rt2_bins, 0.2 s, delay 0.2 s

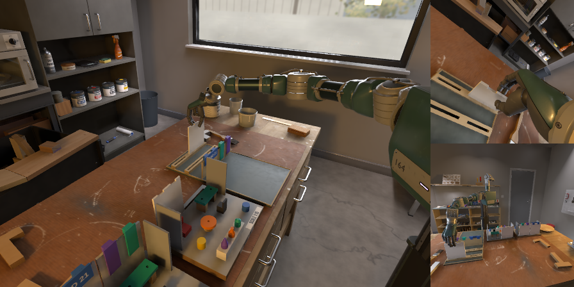R 605 -629 155, 0 1 -100, 87 -50 0, 19, tips 15 29 124, 23 64 125, 6 64 126, -10 40 66, -22 39 60. Base. Camera 536 458 656, -2 -87 -49, -100 1 2

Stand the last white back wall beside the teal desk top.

0 128 128 128 128 128 128 232 128 128 128 128 128 128 128 126 128 128 128 128 128 128 128 128 128 128
